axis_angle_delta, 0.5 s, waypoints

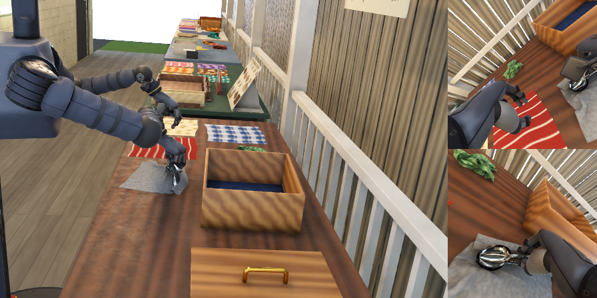R 519 93 38, 0 0 -100, 90 -45 0, 0, tips 15 43 123, 24 51 124, 6 51 124, -10 43 56, -22 42 51. L 536 313 140, 0 0 -100, -96 28 0, 25, tips 15 -27 124, 24 -67 125, 6 -67 125, -10 -40 66, -22 -39 60. Base. Camera 152 -1453 686, 32 89 -33, 95 -31 8

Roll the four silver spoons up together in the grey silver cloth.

right position: -0.2 0.0 -0.3; rotation: 0.01 0.02 1.00 0.7; gripper: 0.0; thumb: 0.1 0.7 -0.3; index: -0.1 -0.3 -0.1; middle: 0.0 -0.4 -0.2; ring: 0.0 0.0 0.0; little: 0.1 0.0 0.0
left gripper: 2.5; thumb: 0.0 0.0 0.0; index: 0.0 0.0 0.0; middle: 0.0 0.0 0.0; ring: 0.0 0.0 0.0; little: 0.0 0.0 0.0
base: 0.0 0.0 0.0
